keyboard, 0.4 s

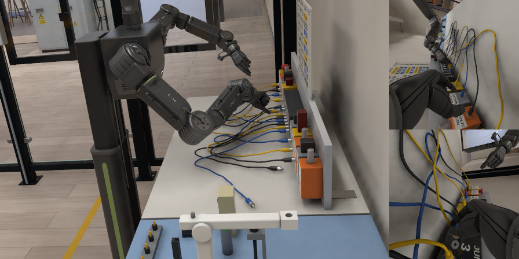R 231 657 1733, 64 76 -5, 11 -3 99, 0, tips 9 34 105, 14 46 106, 6 37 55, -8 35 49, -18 35 44. L 194 578 2053, 64 77 -9, 11 3 99, 19, tips 13 -18 105, 13 -62 106, 5 -36 62, -8 -34 56, -18 -32 50. Base. Camera 721, -4 38 93, 100 10 0

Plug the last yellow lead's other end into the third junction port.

R> d2 f1 s4 e1 j1 L> x1
